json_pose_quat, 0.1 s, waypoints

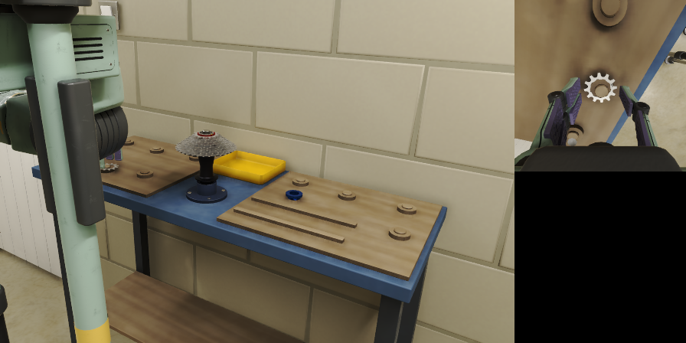R 531 312 45, 0 0 -100, -94 -35 0, 60. Base. Camera -208 -580 424, 81 47 -35, 51 -86 3
{"arm": {"position": [0.531, 0.312, 0.045], "rotation": [0.002, 0.821, -0.571, 0.000], "gripper": 0.060}, "base": [0.000, 0.000, 0.000]}

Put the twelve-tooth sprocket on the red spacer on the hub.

{"arm": {"position": [0.531, 0.313, 0.037], "rotation": [0.002, 0.821, -0.570, 0.001]}}
